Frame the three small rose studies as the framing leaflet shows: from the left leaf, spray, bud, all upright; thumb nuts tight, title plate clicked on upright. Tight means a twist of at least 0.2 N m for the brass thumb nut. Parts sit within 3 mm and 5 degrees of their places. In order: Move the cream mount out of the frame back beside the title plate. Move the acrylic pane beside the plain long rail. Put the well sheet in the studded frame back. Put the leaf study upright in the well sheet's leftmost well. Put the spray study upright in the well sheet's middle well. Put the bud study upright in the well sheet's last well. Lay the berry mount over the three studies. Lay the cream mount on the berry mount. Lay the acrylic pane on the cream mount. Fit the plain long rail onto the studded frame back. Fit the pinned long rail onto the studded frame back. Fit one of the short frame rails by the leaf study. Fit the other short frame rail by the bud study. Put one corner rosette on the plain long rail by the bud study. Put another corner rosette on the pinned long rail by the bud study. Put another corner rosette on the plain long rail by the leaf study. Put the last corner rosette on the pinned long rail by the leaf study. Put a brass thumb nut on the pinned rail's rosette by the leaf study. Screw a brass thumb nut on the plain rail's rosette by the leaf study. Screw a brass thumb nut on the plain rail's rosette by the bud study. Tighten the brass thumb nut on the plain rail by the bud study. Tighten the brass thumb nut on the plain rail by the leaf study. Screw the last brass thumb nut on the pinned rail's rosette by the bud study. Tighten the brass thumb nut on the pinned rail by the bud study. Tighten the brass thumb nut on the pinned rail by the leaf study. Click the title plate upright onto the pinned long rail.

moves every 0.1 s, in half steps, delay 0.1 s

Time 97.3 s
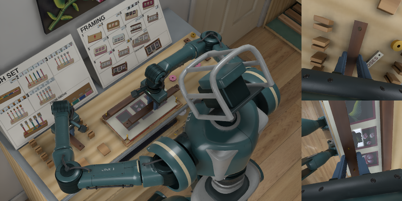C557 R512880487500600499434500575025e566836538 L427898462500600501433501425025e444830389

R502512462499500501500
hold
R500500500
hold
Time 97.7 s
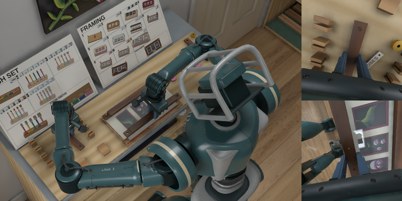C557 R512882482499600499434500575025e563838537 L427898462500600501433501425025e444830389

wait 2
R499504501500498500500
R497510500
R497512500
R500512500
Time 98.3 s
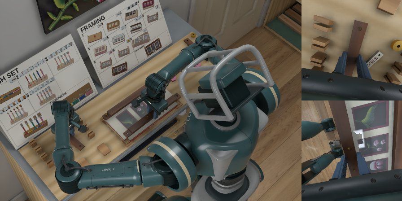C557 R512883483499600499433500574025e563838536 L427898462500600501433501425025e444830389

R500508500
hold
hold
R500504500
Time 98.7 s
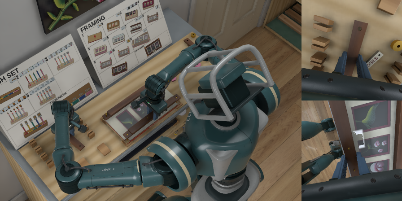C557 R511884483499600499433500574025e564839536 L427898462500600501433501425025e444830389

R500510500
R500514500
R500512500
hold
